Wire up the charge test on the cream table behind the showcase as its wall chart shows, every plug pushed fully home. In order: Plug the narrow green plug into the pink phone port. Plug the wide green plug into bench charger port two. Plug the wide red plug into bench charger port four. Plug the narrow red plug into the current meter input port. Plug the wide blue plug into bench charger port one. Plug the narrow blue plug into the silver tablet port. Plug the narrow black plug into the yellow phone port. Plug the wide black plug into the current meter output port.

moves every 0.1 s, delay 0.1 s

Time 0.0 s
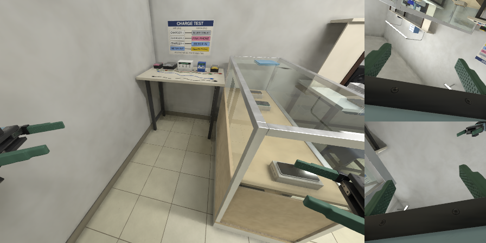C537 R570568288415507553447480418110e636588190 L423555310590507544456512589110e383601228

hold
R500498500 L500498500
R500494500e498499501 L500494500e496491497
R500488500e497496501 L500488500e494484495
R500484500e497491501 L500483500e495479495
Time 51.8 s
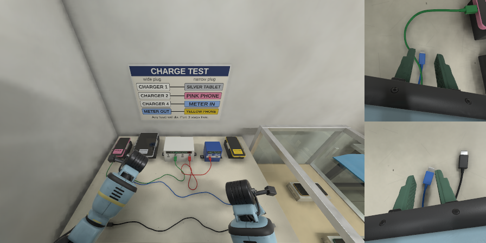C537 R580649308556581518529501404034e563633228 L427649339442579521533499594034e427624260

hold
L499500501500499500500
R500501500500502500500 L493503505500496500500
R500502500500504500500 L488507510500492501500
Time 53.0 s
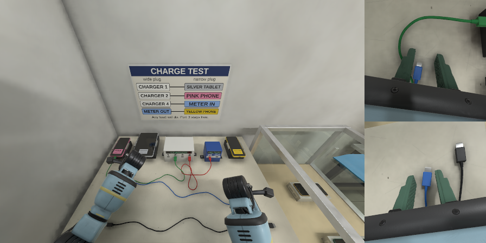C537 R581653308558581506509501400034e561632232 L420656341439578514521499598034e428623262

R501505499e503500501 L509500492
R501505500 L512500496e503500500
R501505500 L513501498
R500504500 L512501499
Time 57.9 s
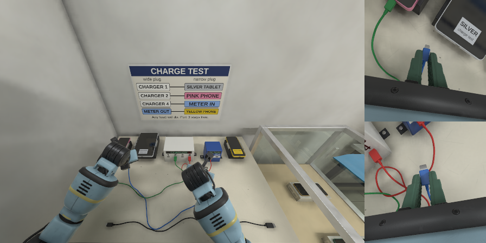C537 R524640338522580556593501463015e557628251 L436638350485586549594497534011e412619261

R452500524500482501500e495487529 L506502504508514502500
R451500524500482501500e495485532 L506502504507515503500
R454500523500483500500e488485526 L506502504507514503500
R461501519500486501500e489486521 L505502503505512502500
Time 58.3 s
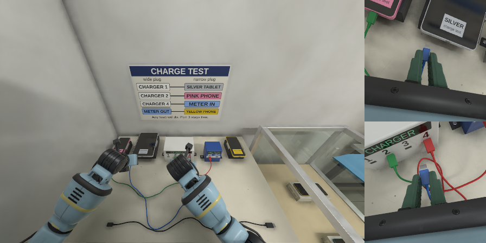C537 R503639348506580559599500489015e552623263 L439639352495580560599498512011e407619255

R472499513500490501500e497488519 L503500502503509501500
R484499508500494501500e502491514 L502500501502505501500
hold
hold
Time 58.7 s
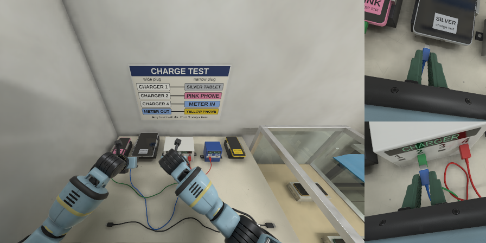C537 R492639353498580560600501502015e550617271 L440640353500577564600499501011e403618253

hold
hold
R494502502 L505502502
R487504503 L510504504
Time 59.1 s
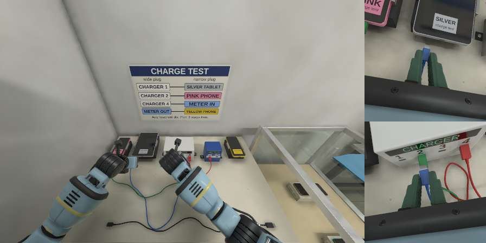C537 R492639353498580560600501502015e550617272 L440640353500576564600499501011e403618253

R482506504e491492509 L513506505
R481508505e494489513 L514508505
R484508505e494490512 L512508506499501499500
R489506505e496491509 L508506506
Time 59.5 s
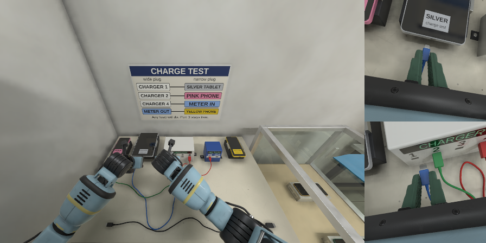C537 R484642355498580560600501502015e546614275 L446643355500577564600499501011e408619255

R494506505e498493507 L504506505
R497503506e500494507 L502503505
R499502505 L501502505
R501501506 L500501506
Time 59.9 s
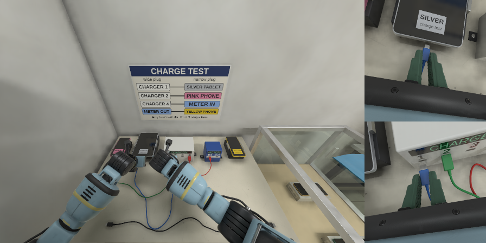C537 R481644357498580560600501503015e545610278 L448645358501577564600499500011e410619257

R501499506 L500499506
R500500506 L500500506
R500500508 L500500508
R500500510 L500500510
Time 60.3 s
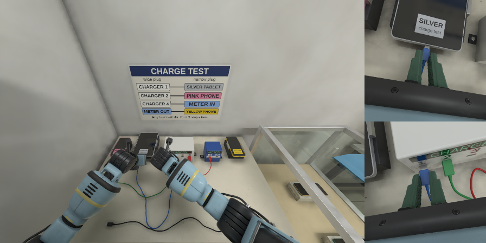C537 R481644360498580560600501503015e544609280 L448645360501578563600499500011e411619260

R500501511 L500500511
R500501511 L500500512
hold
R500501506 L500500508
